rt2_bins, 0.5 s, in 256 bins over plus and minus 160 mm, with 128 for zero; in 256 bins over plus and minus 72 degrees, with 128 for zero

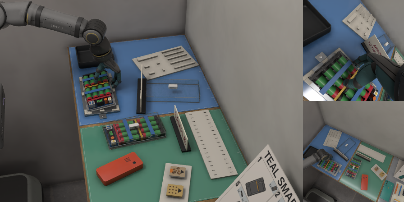R 542 -20 33, -42 0 -91, 91 0 -42, 43, tips 12 12 104, 17 67 105, 3 67 106. Base. Camera 435 -1280 1043, 16 74 -66, 98 -21 1

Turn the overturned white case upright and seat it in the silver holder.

0 131 127 126 128 121 128 112 128 126 128 129 130 128 128 130 128 128 128 128
